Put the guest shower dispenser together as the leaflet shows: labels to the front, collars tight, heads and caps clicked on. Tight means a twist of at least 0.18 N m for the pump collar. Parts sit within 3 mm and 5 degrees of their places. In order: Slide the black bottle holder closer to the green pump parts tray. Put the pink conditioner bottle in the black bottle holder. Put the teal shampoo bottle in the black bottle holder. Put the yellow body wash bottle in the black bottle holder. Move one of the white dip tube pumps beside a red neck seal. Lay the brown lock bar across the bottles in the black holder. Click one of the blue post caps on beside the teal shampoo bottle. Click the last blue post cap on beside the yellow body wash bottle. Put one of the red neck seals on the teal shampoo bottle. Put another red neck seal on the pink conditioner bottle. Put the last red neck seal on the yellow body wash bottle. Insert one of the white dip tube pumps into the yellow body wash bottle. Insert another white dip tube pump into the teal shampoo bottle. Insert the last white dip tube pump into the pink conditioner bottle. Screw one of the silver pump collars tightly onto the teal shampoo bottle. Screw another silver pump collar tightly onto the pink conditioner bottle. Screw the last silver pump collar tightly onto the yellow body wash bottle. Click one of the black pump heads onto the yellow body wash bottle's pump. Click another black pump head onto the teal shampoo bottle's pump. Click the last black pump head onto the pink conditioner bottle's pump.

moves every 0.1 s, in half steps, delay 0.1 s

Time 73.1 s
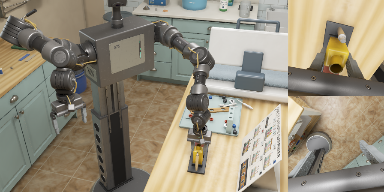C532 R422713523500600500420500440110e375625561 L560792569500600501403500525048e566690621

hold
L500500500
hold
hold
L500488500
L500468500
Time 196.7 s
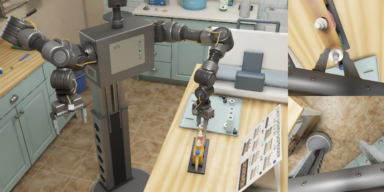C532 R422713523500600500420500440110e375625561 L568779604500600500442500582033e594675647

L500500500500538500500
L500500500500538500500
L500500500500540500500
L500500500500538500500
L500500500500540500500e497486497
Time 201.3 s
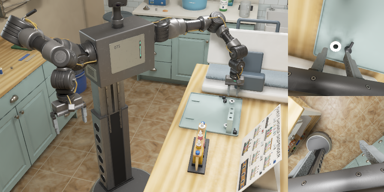C532 R422712523500600500420500440110e375625561 L632796706500600500402500521041e602688744

L500502500
hold
hold
hold
L499520497
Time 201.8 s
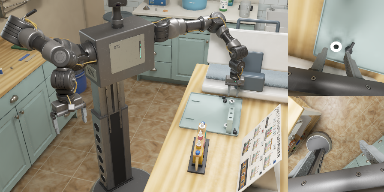C532 R422712523500600500420500440110e375625561 L633796706500600500402500520041e602689744

L498538499
L498548499501502498500
L500542500
L500536500
L499530502
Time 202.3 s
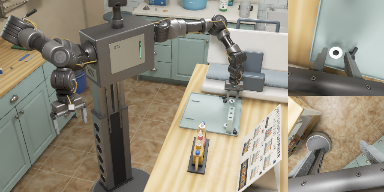C532 R422712523500600500420500440110e375625561 L632806706500600500402500521041e605692739

L500518500
hold
L500500500
L500500500500500500481
hold
hold
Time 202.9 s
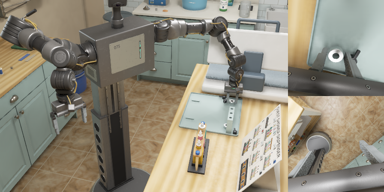C532 R422712523500600500420500440110e375625561 L632808706500600500402500521037e605693738

hold
hold
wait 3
L495484496500498500500
L488466487500496500500
L467454461500486500500
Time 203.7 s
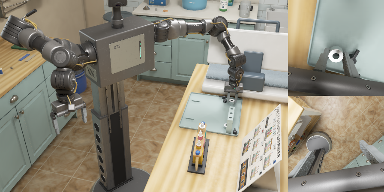C532 R422712523500600500420500440110e375625561 L632805705501600500402501520033e604692739

L443452433500476500500
L426448411500470500500
L418446402499466502500
L418446398501466503500
L416446397501464503500
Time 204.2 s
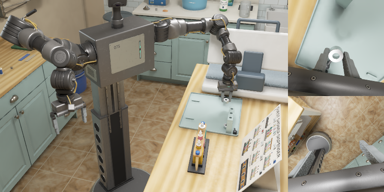C532 R422712523500600500420500440110e375625561 L614792684501600500400501495033e606689735

L415446399502466501500
L414446401500466500500
L417446400500464500500
L418446398501464503500e518470379
Re500500500 L417448395501464503500e509458363
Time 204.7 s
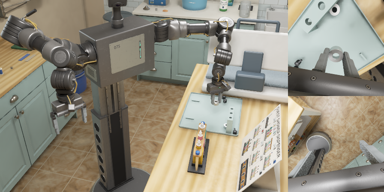C532 R422712523500600500420500440110e375625561 L593779659501600500406501465033e612686711

L422450393502464501500e499444355
L427456389500464500500e488450357
L439464387500464500500e477462364
L447472377499464502500e468476370
L455482371499464502500e457474372
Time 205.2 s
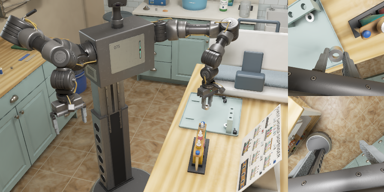C532 R422712523500600500420500440110e375624561 L576769631500600501421501438033e608675676

L462486365499466502500e447472375
L466486364500466500500e442480383
L465486362500466500500e434492387
L466488371500466500500
L473490399498474499500
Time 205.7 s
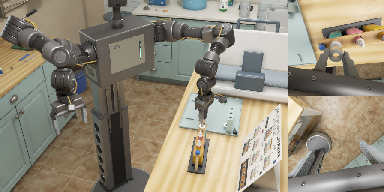C532 R422713522500600500420500440110e375625561 L567765597499600502443501418033e592672646

L484494433498482499500
L492496463498490499500
L497498478498494499500
L500498489
L499500496500498500500
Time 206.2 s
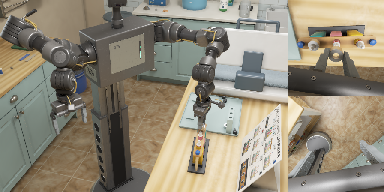C532 R422712523500600500420500440110e375625561 L564764586499600501451500413033e586672638

hold
hold
hold
L501520504
L499540504499500497500
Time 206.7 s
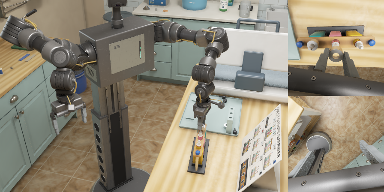C532 R422712523500600500420500440110e375625561 L564765586499600501452500412033e586673638

L499554504
L498550499
L500532500
hold
hold
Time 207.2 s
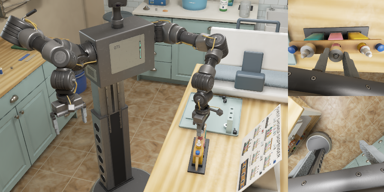C532 R422713522500600500420500440110e375625561 L564775587500600501452501412033e586680637

hold
hold
L502500501500494500500
L502502501500458500500
L500504500500418500500
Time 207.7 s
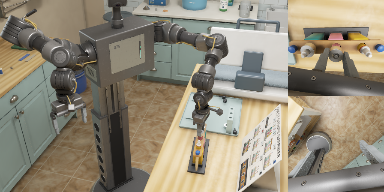C532 R422713523500600500420500440110e375625561 L564775587500600500469500405033e586680637

L499506502500396500500
L500506500500392500500
L499506502500392500500
L500504500500390500500
L499504502500390500500
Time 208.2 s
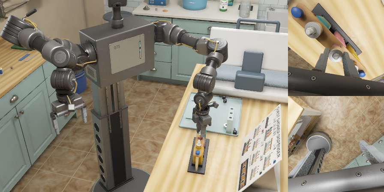C532 R422712523500600500420500440110e375625561 L564776587500600500550500413033e587688639

L500502500500390500500
L497502501500390500500
L499502502500390500500
L499504502500390500500
L500502500500390500500
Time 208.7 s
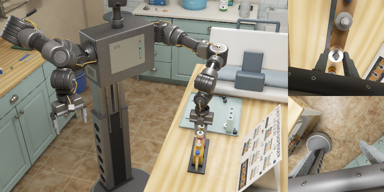C532 R422712523500600500420500440110e375625561 L564777587500600500600500491033e588694640

L500502500500390500500
L500502500500390500500
L498502499500406500500
L500502500500444500500
hold
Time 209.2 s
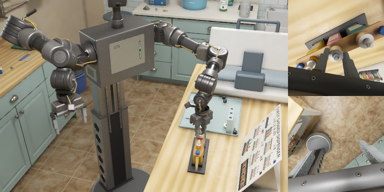C532 R422712523500600500420500440110e375625561 L564777587500600500576500566033e587697640

hold
hold
L499502502500512500500
L499500502500536500500
L499500504500560500500
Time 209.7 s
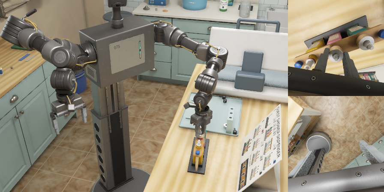C532 R422712523500600500420500440110e375625561 L564777587500600500581500559033e588696640

L497498501500572500500
L498498499500574500500
L499500497500572500500
L501500498500572500500
L503498497500572500500
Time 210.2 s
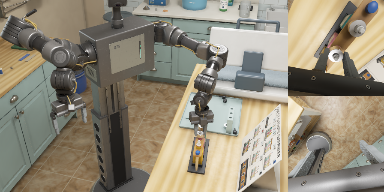C532 R422712523500600500420500440110e375625561 L564777587500600500600500501033e588694640

L504500499500572500500
L504500501500572500500
L503500503500572500500
L501500503500572500500
L499500502500572500500
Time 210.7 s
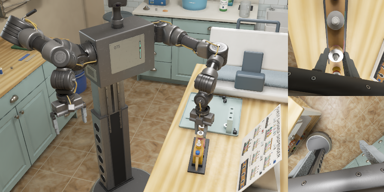C532 R422712523500600500420500440110e375625561 L564777587500600500582500442033e588691640

L497500501500572500500
L497502501500570500500
L500502500500572500500
L501502498500562500500
L501502498500536500500
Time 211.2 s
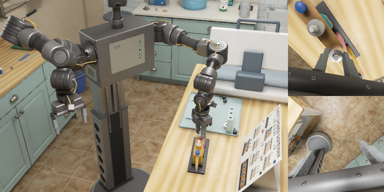C532 R422712523500600500420500440110e375625561 L564777587500600500534500406033e587689639

L500502500500512500500
hold
hold
L500502500500486500500
L499502497500456500500
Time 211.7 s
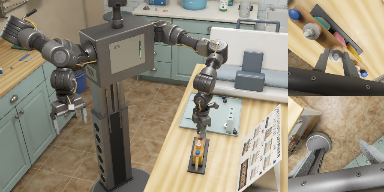C532 R422712523500600500420500440110e375625561 L564777587500600500531500405033e587689639

L499502497500428500500
L499504497500416500500
L503502499500414500500
L502500501499412502500
L504500501500414500500
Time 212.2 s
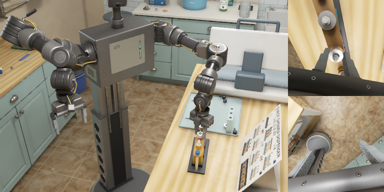C532 R422713522500600500420500440110e375625561 L564777586500600500584500445033e587693639

L501502504500414500500
L501502504500416500500
L499500504500414500500
L497500503500414500500
L496500501500414500500
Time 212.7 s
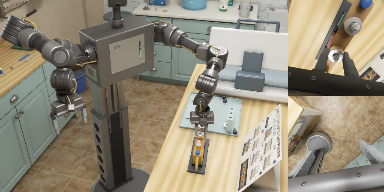C532 R422712523500600500420500440110e375625561 L564777587500600500597500524033e588697640

L496502499500414500500
L499500497500414500500
L501498498500426500500
L500498500500458500500
L500500500500486500500
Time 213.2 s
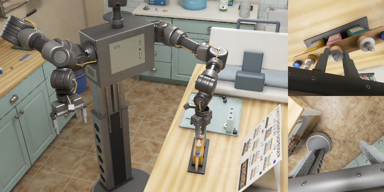C532 R422712523500600500420500440110e375625561 L564777587500600500570500571033e587697640

hold
hold
L500500500500546500500e501454496
L500500500500592500500e499428491
L500498500500618500500e496432488
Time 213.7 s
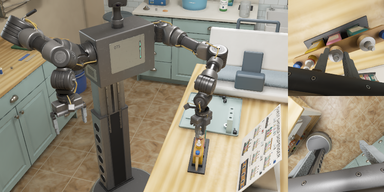C532 R422713523500600500420500440110e375625561 L564778587500600500592500540033e587690639

L499498502500620500500
L500498500499620502500
L500498500499620502500e495474496
L500498500500618500500
L500498500500620500500
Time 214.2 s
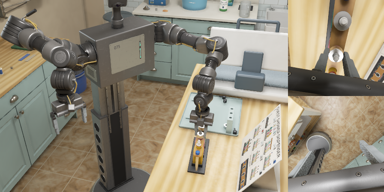C532 R422712522500600500420500440110e375624561 L564778587500600500587500450033e586682637

L499500502500620500500e490474492
L500498500500620500500
L500498500500620500500
L500498500499620502500e488472491
L500500500499620502500
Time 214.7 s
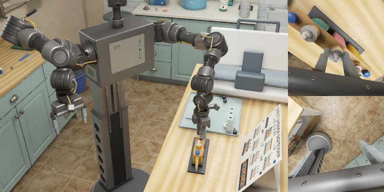C532 R422712523500600500420500440110e375625561 L564778587500600500501500400033e583675635

L500498500500620500500
L498498499500620500500e493488495
L498498499500620500500e498496499
L500500500500620500500
L500500500499620502500e500500500
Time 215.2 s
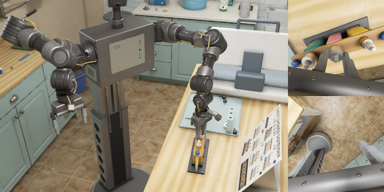C532 R422713523500600500420500440110e375625561 L564778587501600501415501448033e581672633

L500498500499620502500e507508505
L498500499499620502500
L498500499499620502500e503498503
L498500499499620502500e503500503
L497498501499620502500e503500503
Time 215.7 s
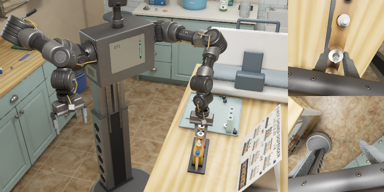C532 R422713523500600500420500440110e375625561 L564778586501600500412500547033e581672633

L497498501499620502500e505504504
L497500501500620500500
L497500501500620500500e500500500
L497498501500620500500
L499498502499612502500
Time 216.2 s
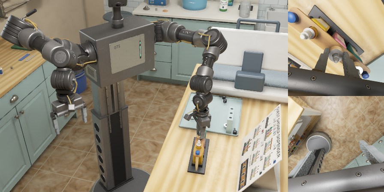C532 R422713523500600500420500440110e375625561 L564778587501600499505501600033e581672634

L500498500502574501500
hold
L500500500500506500500
hold
hold
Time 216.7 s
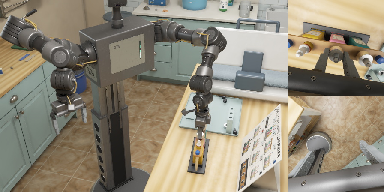C532 R422712523500600500420500440110e375625561 L564778587500600500528500596033e580670633

hold
L500498500500498500514
L500498500500498500509
L498498499500500500500
L499500502
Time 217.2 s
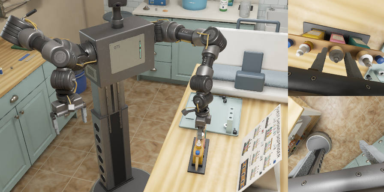C532 R422712523500600500420500440110e375625561 L564778586500600500527500596042e580670633

L499500502500474500500
L502498501500428500500
L502496501500392500500
L502498501500378500500
L502498501500376500500
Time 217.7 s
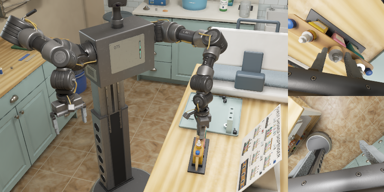C532 R422712523500600500420500440110e375625561 L564778587500600500466500594042e583674635

L500500500500376500500
L500500500500376500500
L499500502500376500500
L499500502500376500500
L500500500500376500500
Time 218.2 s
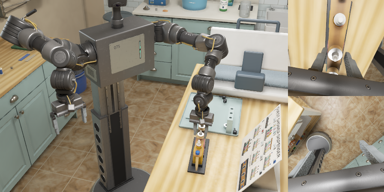C532 R422712523500600500420500440110e375625561 L564778587500600500401500515042e586681637

Re500500500 L500500500500374500500e503518503
Re500500500 L500500500500376500500e498502499
L498500499500376500500
Re500500500 L498500499500376500500e499500497
Re500500500 L499500502500376500500e498500499
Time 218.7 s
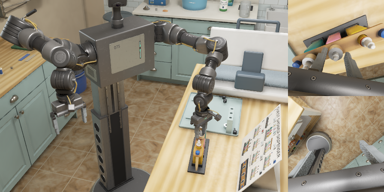C532 R422712523500600500420500440110e375625561 L564778587500600500449500414042e586685638

Re500500500 L502498501500376500500e497494497
L499500502500376500500e501496498
L500500500500376500500e498496499
L500500500500376500500e501500498
Re498500499 L500500500502376501500e500502500
